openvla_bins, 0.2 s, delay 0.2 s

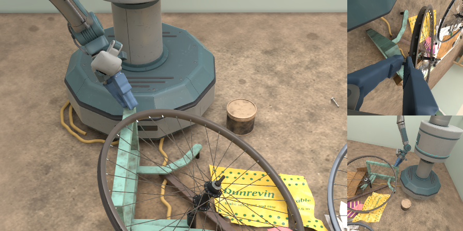R -123 -33 1531, 48 85 22, 58 -11 -81, 7. Camera 1285, -2 -74 -68

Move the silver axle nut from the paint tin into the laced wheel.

125 126 129 128 128 128 61
